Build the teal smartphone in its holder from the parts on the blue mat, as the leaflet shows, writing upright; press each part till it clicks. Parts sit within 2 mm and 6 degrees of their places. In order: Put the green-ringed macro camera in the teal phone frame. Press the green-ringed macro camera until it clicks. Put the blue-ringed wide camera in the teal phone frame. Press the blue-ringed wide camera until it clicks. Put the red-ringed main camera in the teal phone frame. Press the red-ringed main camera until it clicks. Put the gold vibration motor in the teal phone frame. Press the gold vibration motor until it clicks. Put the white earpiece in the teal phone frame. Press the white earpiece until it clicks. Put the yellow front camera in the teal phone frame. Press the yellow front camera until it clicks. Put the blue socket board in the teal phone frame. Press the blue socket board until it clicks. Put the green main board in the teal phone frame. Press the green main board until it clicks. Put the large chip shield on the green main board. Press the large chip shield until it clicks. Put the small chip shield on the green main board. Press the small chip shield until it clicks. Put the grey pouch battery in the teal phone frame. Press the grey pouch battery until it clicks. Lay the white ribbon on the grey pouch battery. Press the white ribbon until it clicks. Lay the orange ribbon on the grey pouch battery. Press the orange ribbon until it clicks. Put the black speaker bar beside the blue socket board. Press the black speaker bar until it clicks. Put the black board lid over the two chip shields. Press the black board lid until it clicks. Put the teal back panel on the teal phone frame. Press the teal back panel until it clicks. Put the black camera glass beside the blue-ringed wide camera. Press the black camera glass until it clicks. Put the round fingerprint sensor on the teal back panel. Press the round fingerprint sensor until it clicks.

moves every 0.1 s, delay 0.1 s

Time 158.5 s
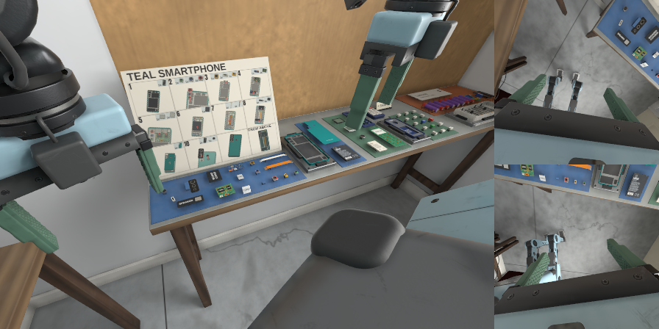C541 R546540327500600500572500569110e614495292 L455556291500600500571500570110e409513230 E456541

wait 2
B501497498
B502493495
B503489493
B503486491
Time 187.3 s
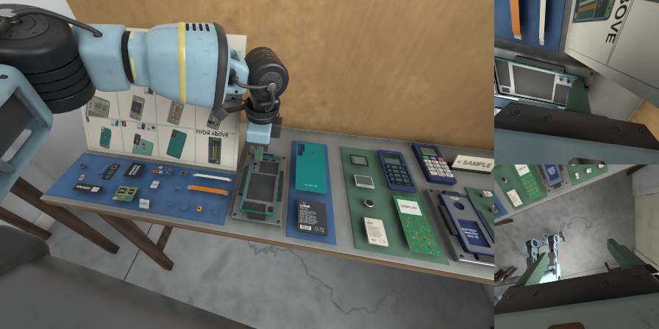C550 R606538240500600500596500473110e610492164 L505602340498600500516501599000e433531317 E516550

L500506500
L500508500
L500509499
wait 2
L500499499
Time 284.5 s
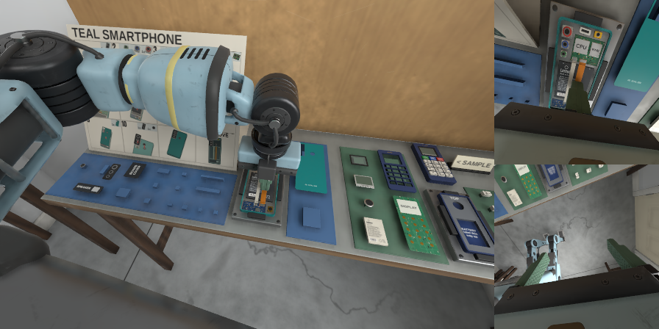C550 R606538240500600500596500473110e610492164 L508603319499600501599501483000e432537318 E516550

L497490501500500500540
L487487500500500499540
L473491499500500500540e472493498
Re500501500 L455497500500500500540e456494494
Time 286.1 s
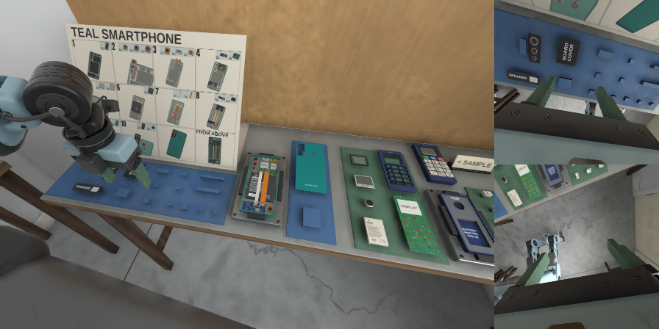C550 R606537240500600500596500473110e610492164 L425598319500600500599500483078e359541273 E516550

L449501500
L462506500
L475511501
L489509501
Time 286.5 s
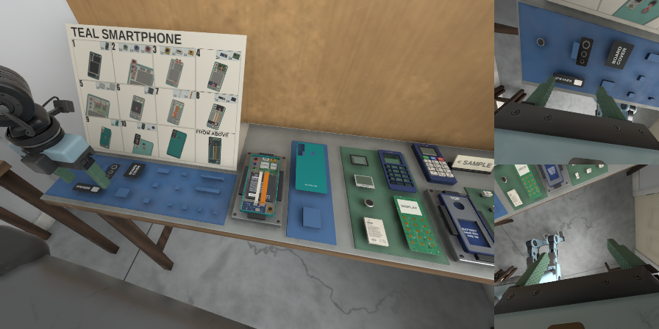C550 R606537240500600500596500473110e610492164 L405600319500600500599500484078e354544260 E516550

L497503500
L500500500
hold
hold
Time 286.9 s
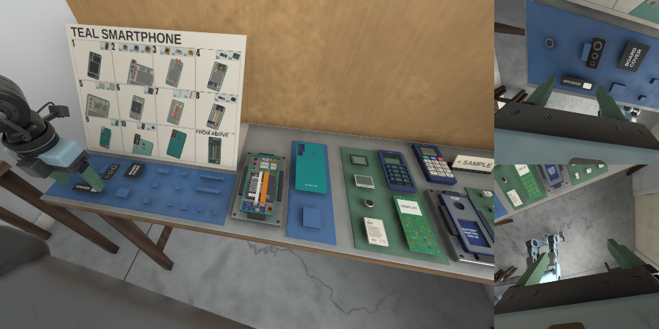C550 R606537240500600500596500473110e610492164 L404602319499600500599501483078e354544260 E516550

hold
L501504500
L501508500
L500508500
L500506500
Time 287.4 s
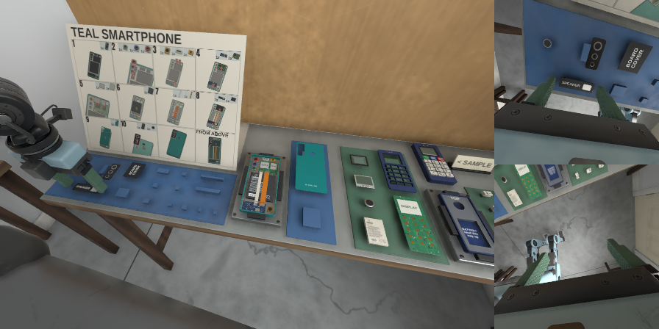C550 R606537240500600500596500473110e610492164 L404604319499600500599501483078e354544260 E516550

L500503500
L500502500
hold
L500500500500500500487
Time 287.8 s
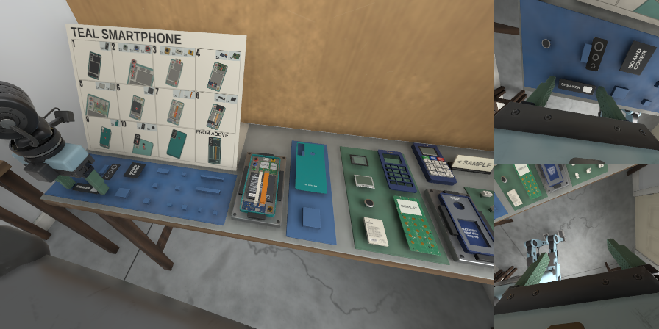C550 R606537240500600500596500473110e610492164 L404605319499600500599501483078e354544260 E516550

hold
hold
hold
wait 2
L500494500
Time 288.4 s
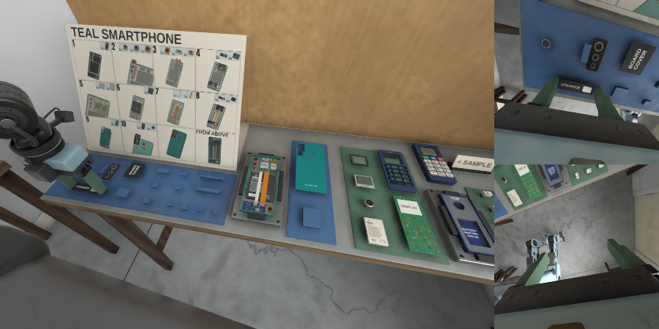C550 R606537240500600500596500473110e610492164 L404605319499600500599501483067e354544260 E516550

L502488499
L514486498
L530487496
L549492493
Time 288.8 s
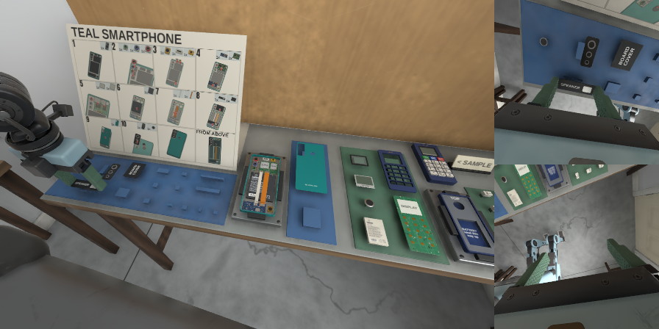C550 R606537240500600500596500473110e610492164 L408601318499600500599501484067e354544261 E516550

Re500500500 L563497492e522490546
L569500491e530487554
L570500491e538487555
L571501490e546489556
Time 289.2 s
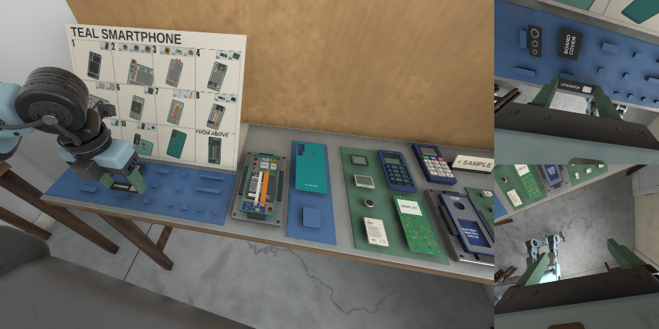C550 R606537240500600500596500473110e610492164 L435599315498600500599502484067e363540279 E516550

L570500491e552490552
L570500491e559492548
L569499491e564493542
L570499491e566494535
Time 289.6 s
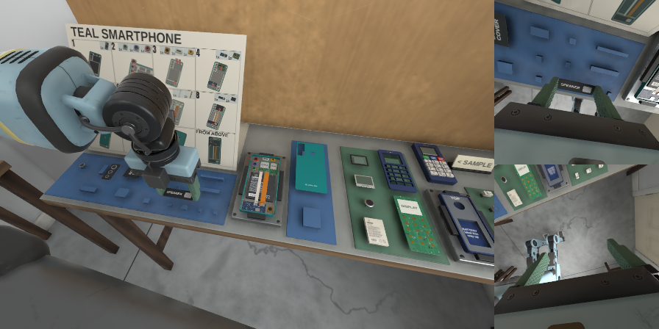C550 R606537240500600500596500473110e610492164 L465599311498600500599502484067e386535302 E516550

L569500491e570496528
L564500492
L556501493
L541502495
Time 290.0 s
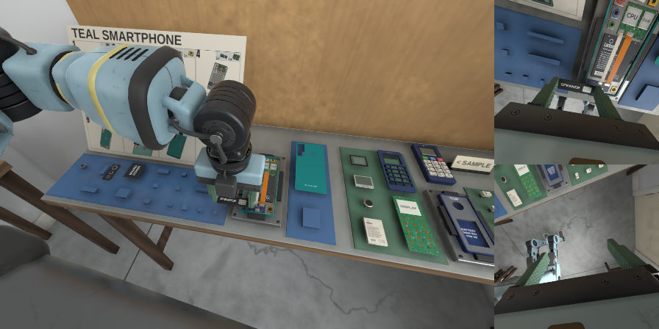C550 R606538240500600500596500473110e610492164 L497600307498600501599502484067e421534316 E516550

L526505497
L512504499
L504501500
hold
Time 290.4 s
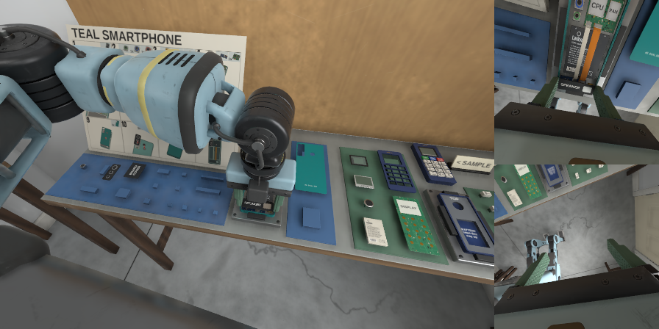C550 R606538240500600500596500473110e610492164 L504601306499600501599501484067e428536317 E516550

hold
L500501501
L500502501501500500500
L500503500
L500503499
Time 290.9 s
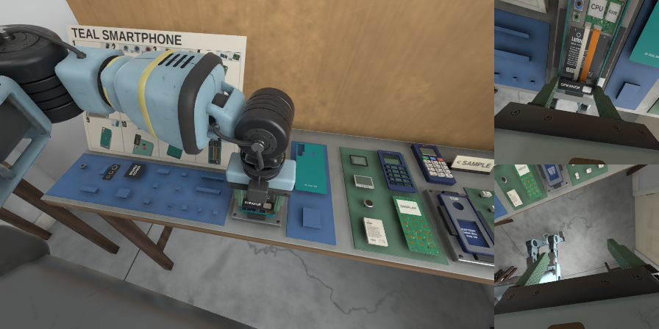C550 R606538240500600500596500473110e610492164 L504602307499600502599501484067e428536317 E516550

hold
L500501500500500500504
hold
hold
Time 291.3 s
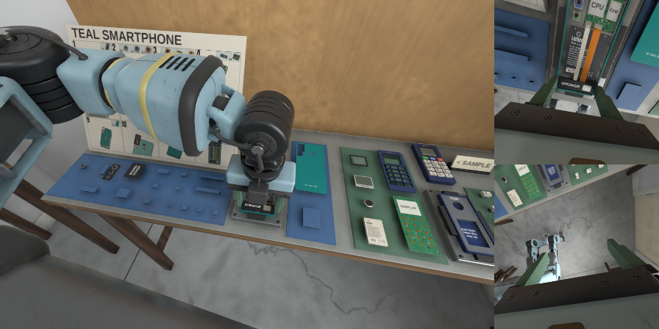C550 R606538240500600500596500473110e610492164 L504602307499600502599501484071e429536317 E516550

hold
hold
L500498500
L500496500
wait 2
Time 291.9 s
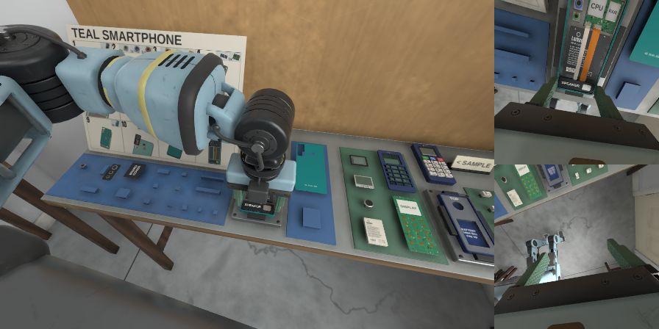C550 R606538240500600500596500473110e610493164 L504601307499600502599501484071e428536317 E516550

hold
L500500500500500500460
L500500500500500500460
L500500500500500500460
L500500500500500500460
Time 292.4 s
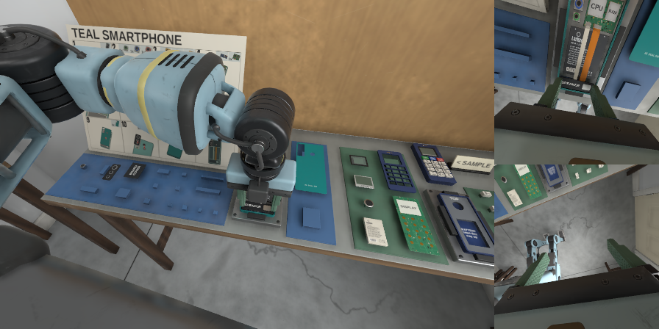C550 R606538240500600500596500473110e610492164 L504601307499600502599501484041e428536317 E516550

L500500500500500500460
hold
hold
hold
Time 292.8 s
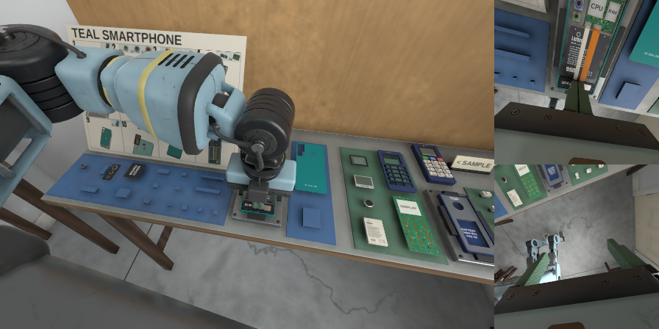C550 R606538240500600500596500473110e610492164 L504601307499600502599501484000e428536317 E516550

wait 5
L500502499
L500503499
L500504500
L500504500
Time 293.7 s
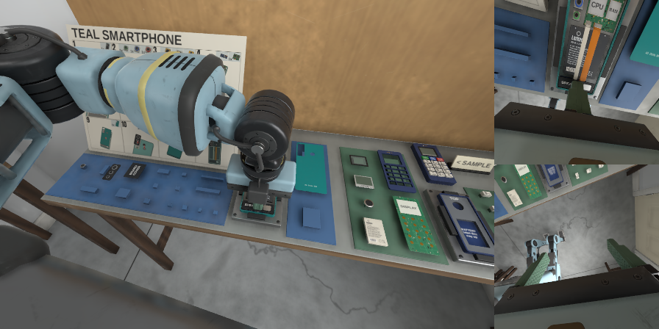C550 R606538240500600500596500473110e610492164 L504602306499600502599501484000e429536317 E516550

L500505500
L500506500
L500507500
L500507500499500500500
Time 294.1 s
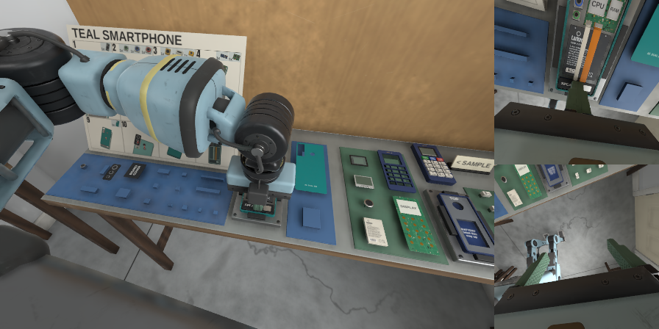C550 R606538240500600500596500473110e610493164 L504603307499600502599501484000e429537318 E516550

hold
hold
L499498500
L497490501500499500540
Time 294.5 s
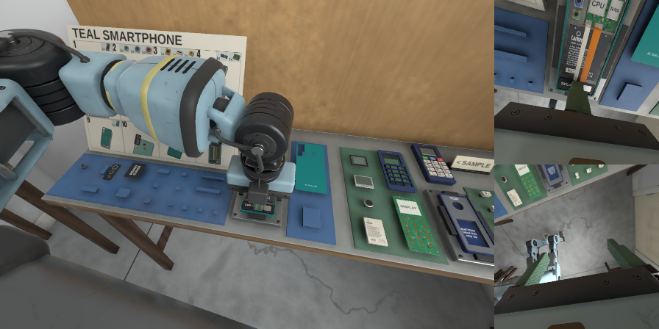C550 R606538240500600500596500473110e610493164 L504603307499600501599501484000e428537318 E516550

L487488505500492500540e486489498
L472492509500484500540
L455496515500474500540
L442499520500467500531
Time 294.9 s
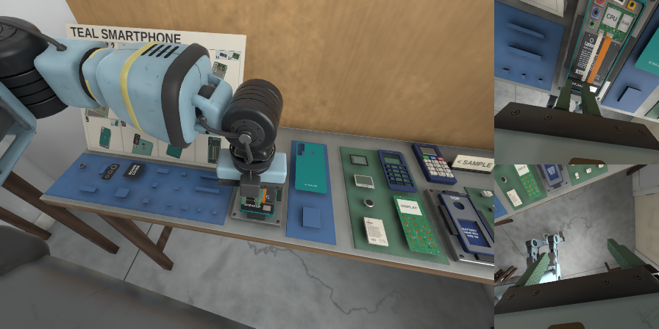C550 R606537240500600500596500473110e610492164 L498599308499600501600501495026e422533317 E516550

L437500522500464500500
L436500522500462500500e438501475
L437500522500462500500e443501471
L438500522500463500500e448504468
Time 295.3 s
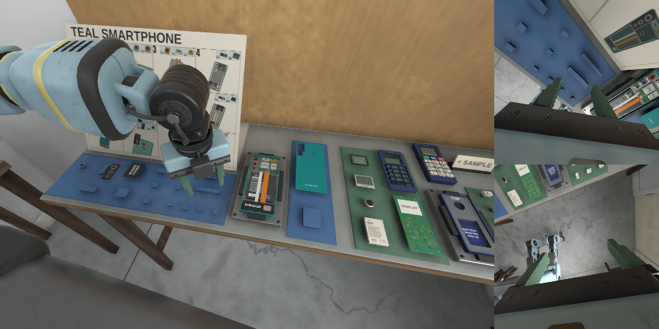C550 R606537240500600501596500473110e610492164 L468598318499600500585501553057e390535305 E516550

L437501523500463501500e453506467
L437500523500463501500e459506466
L442500520500467500500e467506469
L449501518500471500500e475505473
